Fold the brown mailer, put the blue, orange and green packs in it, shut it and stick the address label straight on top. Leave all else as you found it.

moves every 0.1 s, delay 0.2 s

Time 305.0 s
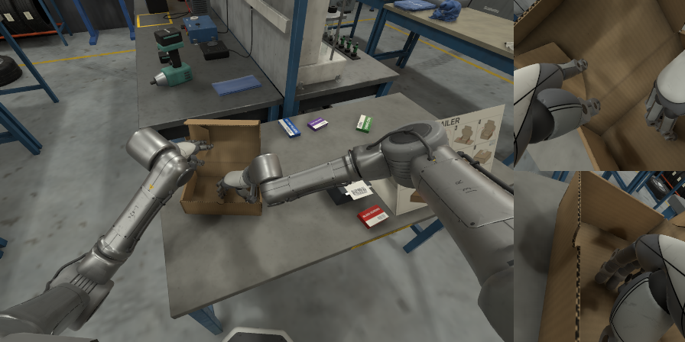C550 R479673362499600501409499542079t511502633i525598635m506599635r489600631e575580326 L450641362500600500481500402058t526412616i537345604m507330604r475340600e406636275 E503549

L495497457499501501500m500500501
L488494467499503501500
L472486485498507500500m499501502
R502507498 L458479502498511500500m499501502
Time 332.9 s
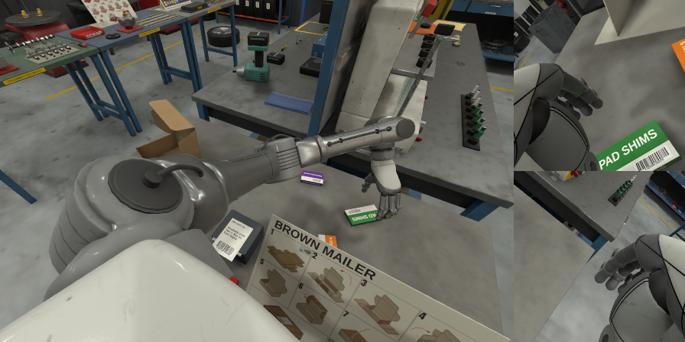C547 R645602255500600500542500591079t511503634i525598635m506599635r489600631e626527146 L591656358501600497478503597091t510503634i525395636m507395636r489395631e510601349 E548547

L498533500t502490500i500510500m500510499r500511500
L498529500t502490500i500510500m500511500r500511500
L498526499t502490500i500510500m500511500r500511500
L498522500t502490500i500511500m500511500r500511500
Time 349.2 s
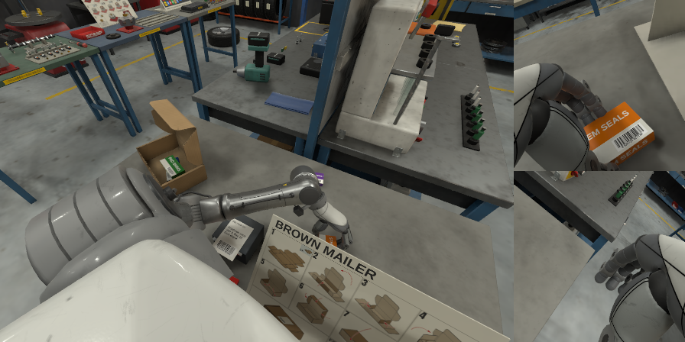C547 R645602255500600500542500591079t511503634i525598635m506599635r489600631e627527147 L554674329496596471405506531050t513483634i525414635m507418635r489419631e450634330 E548547

Lt503466491r500505499
Lt502467492
Lt502468492i499519497
Lt502469493i499518497m500513497
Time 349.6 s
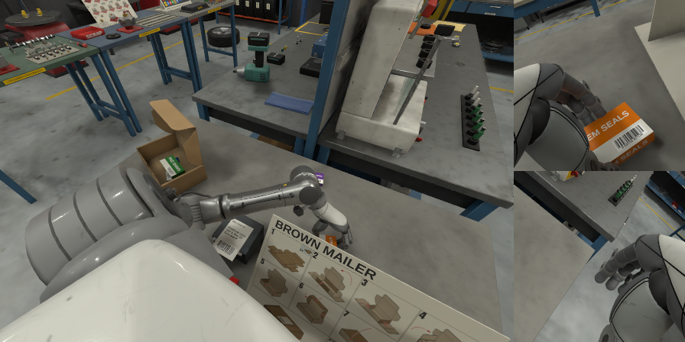C547 R645602255500600500542500591079t511503634i525598635m506599635r489600631e627527147 L554673329496596471405506531050t513483634i525415635m506418636r489421631e450634330 E548547

Lt502470493m500512497r500503500
Lt501471493i499517497
L498499499t501472494
L498487499t501472494i499516497
L499472500t501472494
L499456500t501471494r500504499
L498448500t501471494e505489515
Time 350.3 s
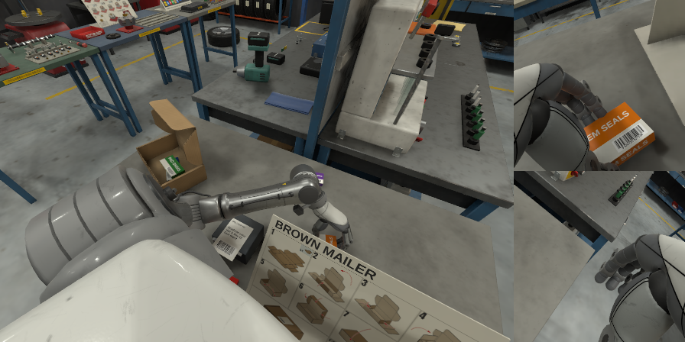C547 R645602255500600500542500591079t511503634i525598635m506599635r489600631e627527146 L554670329497596471405506531050t513483634i525415635m506419636r489421632e449634330 E548547

L495448503499499500500t501471493
L491454509499498500500t501470493m500511497
L482466517499496500500t501470493
L473477526499494500500t501469493i499517497
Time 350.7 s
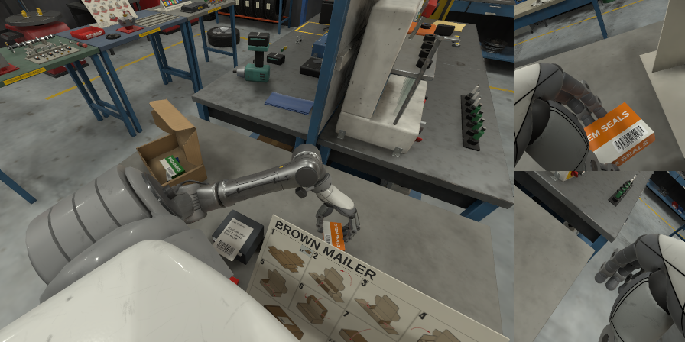C547 R645602255500600500542500591079t511503634i525598635m506599635r489600631e627527146 L553651330497596471405506530050t513484634i525415635m506419636r489422631e449630336 E548547

L464488533499493500500t501468493m500512497
L459495538500492500500t501468493e464488500
L457499540500492501500t501468493e464489497
L457499540500491501500t501469493
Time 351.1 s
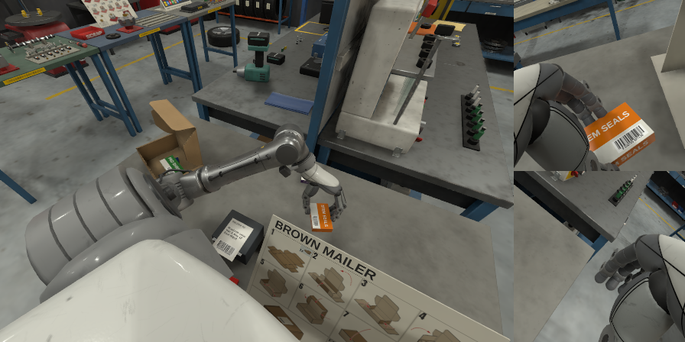C547 R645602255500600500542500591079t511503634i525598635m506599635r489600631e627527146 L542643340500595470403507522050t513484634i525416635m507419636r489422631e440624340 E548547

L458498540500491500500t501470493i498516497m499511497
L458498538500491500500t501470493
L456499535500491501500t501470493
L455499529500491501500t501469493e471490489
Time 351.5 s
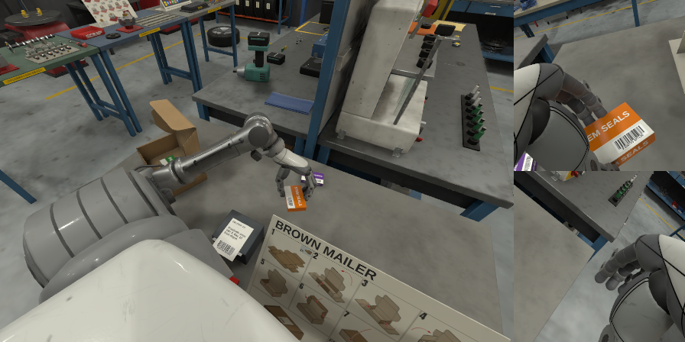C547 R645602255500600500542500591079t511503634i525598635m506599635r489600631e627527146 L525642357504595470401507509050t513484634i525415635m507419636r489422631e425619338 E548547

L452499521500491500500t501469493
L450499513500490500500t501469493
L447499504500489501500t501469493
L445499497500489501500t501469493
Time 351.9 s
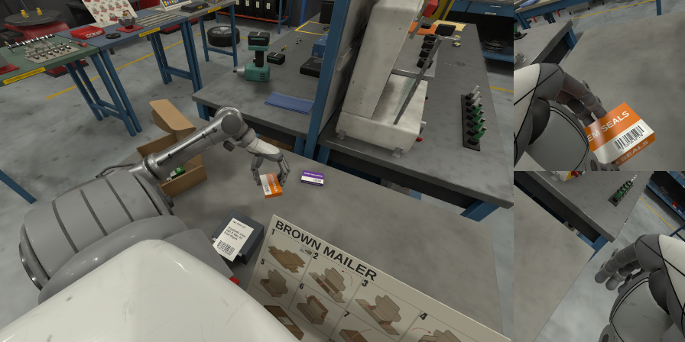C547 R645602255500600500542500591079t511503634i525598635m506599635r489600631e627527146 L506642368508595471400507496050t513484634i525415635m506419635r489422631e412614332 E548547

L443500493500489501500t501469493e463494459
L443500491500490501500t501469493
L442500489500490501500t501469493
L443500489500489500500t501469493i499516498
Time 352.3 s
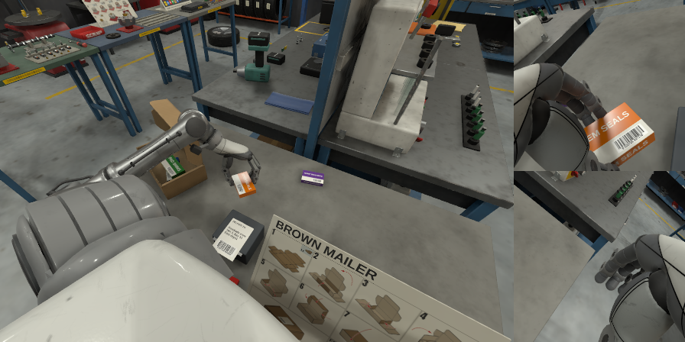C547 R645602255500600500542500591079t511503634i525598635m506599635r489600631e627527146 L484641367512595473402507480050t513484634i525415635m506419635r489422631e396611318 E548547

L443501490500489500500t501469493
L443501491499489501500t501469493
L444501496499490501500t501469493
L446501502499490501500t500470493
